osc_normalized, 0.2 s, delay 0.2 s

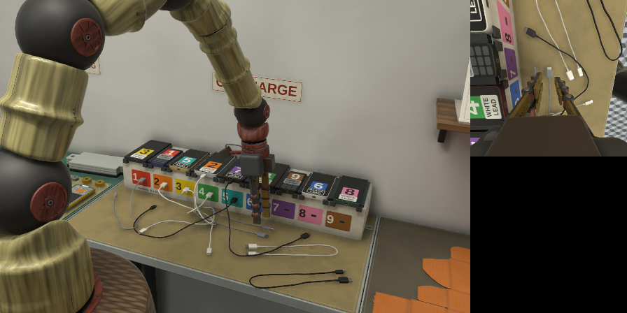R 578 -252 69, -2 -12 -99, -99 13 0, 28. Base. Camera -448 -409 682, 89 20 -40, 23 -97 3

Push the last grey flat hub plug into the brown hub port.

[0.000, 0.000, 0.000, 0.000, 0.000, 0.000, 0.58, 0.000, 0.000, 0.000]
